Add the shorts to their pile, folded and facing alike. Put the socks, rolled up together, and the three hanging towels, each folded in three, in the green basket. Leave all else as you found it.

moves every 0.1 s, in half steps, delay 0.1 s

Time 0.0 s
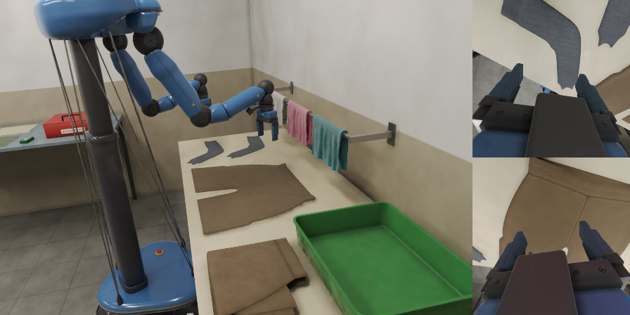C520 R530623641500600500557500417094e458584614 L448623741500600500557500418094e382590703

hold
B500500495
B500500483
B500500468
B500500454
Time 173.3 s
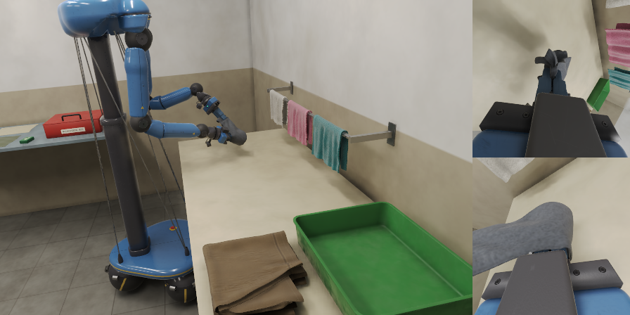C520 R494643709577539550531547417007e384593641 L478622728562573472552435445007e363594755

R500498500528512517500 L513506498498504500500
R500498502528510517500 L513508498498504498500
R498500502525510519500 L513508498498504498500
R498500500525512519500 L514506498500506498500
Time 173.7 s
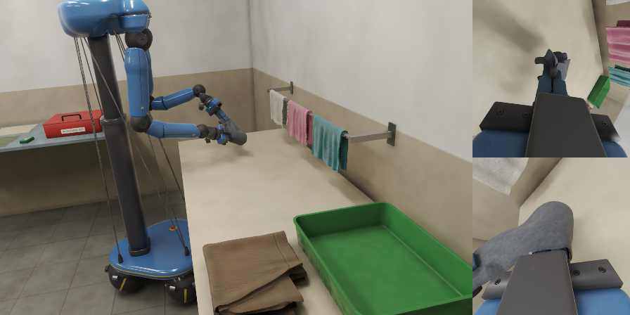C520 R494643709577538552516566427007e384593642 L481623728562572469550433444007e366594754

R500498500528512517500 L515506496498506500500
R500498500528512517500 L513508496498504500500
R500500500526512517500 L513508498498504498500
R500500502526512517500 L515506496498504498500
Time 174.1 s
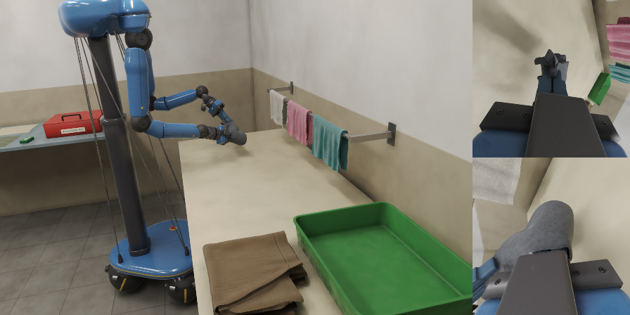C520 R494643709576538552500581441007e384593642 L484625727561572466547433443007e369594754

R500498502528510517500 L515508496500504500500
R500498500527510519500 L515506496500506500500
R500498500525512519500 L513508496498506498500
R500498500526512517500 L513506496498504498500
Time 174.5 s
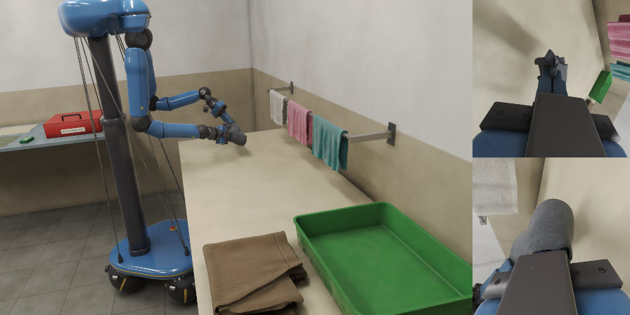C520 R494643710576538554484590459007e384593642 L487627727560571463545432441007e373594754

R498500500528512517500 L509504495498504498500
R498500500528512517500 L507504495498504500500
R500498500528510517500 L505506495498504500500
R500498500525510519500 L505504495498506498500
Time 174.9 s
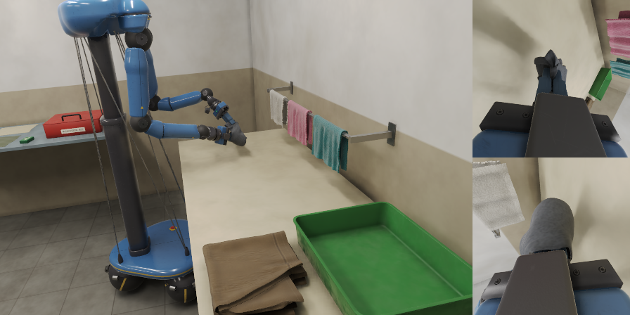C520 R494643710576536554470593480007e384593642 L489628726559570461542431441007e375594754

R500498502525512519500 L507502495500506498500
R500500502528512517500 L507502495500504500500
R500500500528510517500 L505504495498504500500
R500498500524510516500 L505504495498506498500
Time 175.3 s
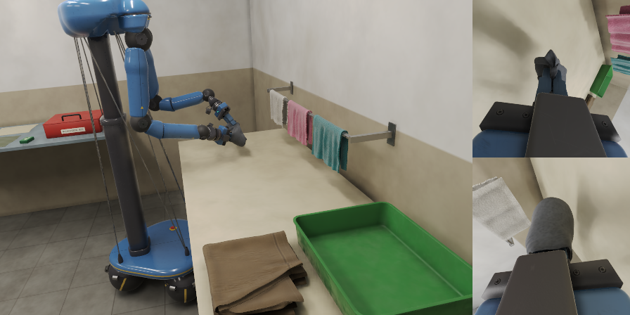C520 R494643710576535555457590502007e384593642 L490629724558570458540431440007e377594753

R498498500514506511500
hold
hold
hold
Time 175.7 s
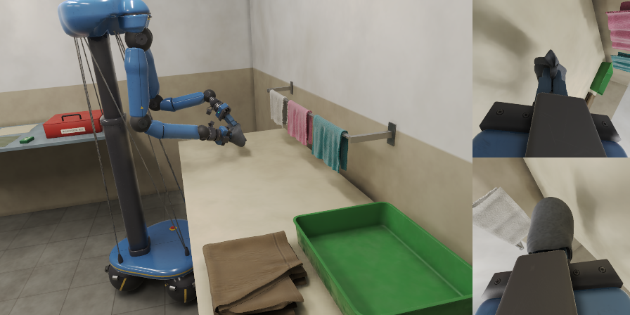C520 R494642710575535556451587511007e384593642 L491630724558569457538430439007e377594753

hold
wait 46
R500500500513506508500 L503500496500502500500
R500500500524510516500 L503502494498504500500
R500498500527510519500 L505502495498504500500
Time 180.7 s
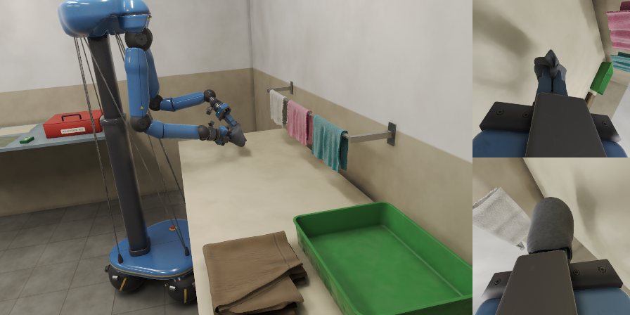C520 R494643710575535556448584518007e384593642 L491630723557569456537430439007e378594753

R500498500528510517500 L505502495498504500500
R500498500526512517500 L505502495
R500498500525512519500 L503502494
R500498500527510519500 L503502494
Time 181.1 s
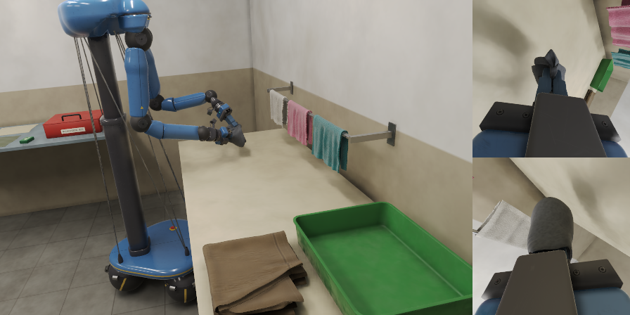C520 R494642710575534556440571538007e384593642 L492630722556569454536429439006e380594753

R500500500528510517500 L503504494
R500500500526512517500 L503502494
R500498500525512519500 L505502495
R500498500527510519500 L505502495
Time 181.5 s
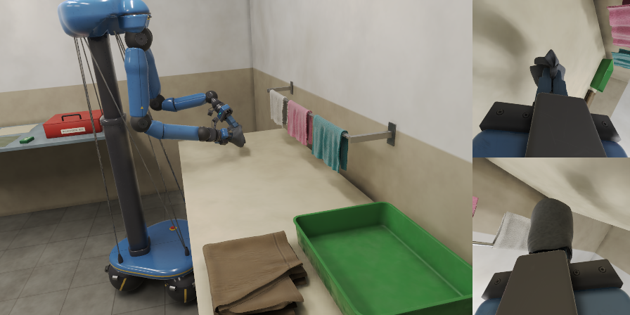C520 R494642710576533557436553556007e384593642 L493631721556569454536429439006e380594753

R500498500528510517500 L505502495500500498500
R500498500526510517500 L505500495
R500498500525510519500 L503500494
R500498500527510519500 L503502494
